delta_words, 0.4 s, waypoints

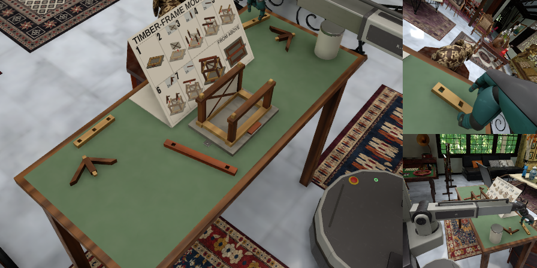R 227 1134 1571, 0 100 0, -58 0 82, 30, tips 15 14 122, 15 81 123, 6 36 87, -8 31 78, -18 32 70. Base. Camera 1188, 0 78 63, 100 0 0

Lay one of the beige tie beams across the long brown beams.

R down 27 away 1 tipaway 1 close 18t500511500i500484500r500500499l501500500 B500500500
